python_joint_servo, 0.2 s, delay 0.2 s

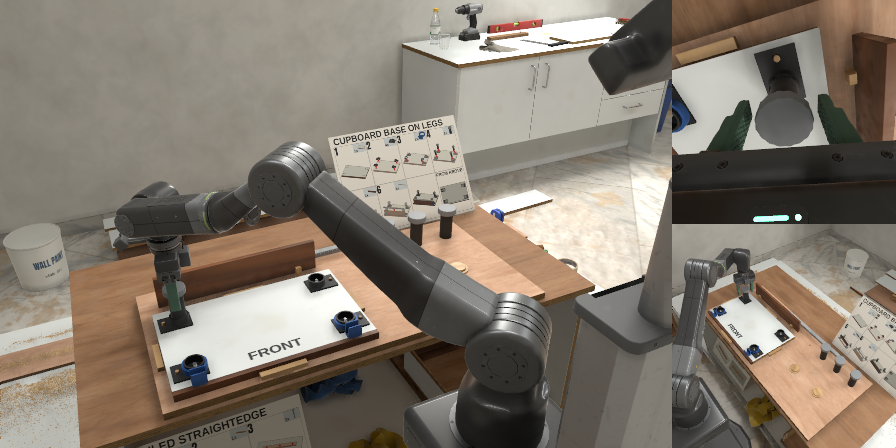R joints -44 65 38 0 77 143, 619 444 928, -1 0 -100, 99 -17 -1, 66. Torso joints 479. Base. Camera -508 520 1671, 81 -33 -48, -39 -92 -3
arm.servo_j([-0.761, 1.141, 0.659, 0.006, 1.344, 2.501])
arm.gripper.move(0.066)
torso.move(0.479)
base.move(0.000, 0.000, 0.000)

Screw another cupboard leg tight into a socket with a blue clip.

arm.servo_j([-0.756, 1.111, 0.648, 0.005, 1.385, 2.492])
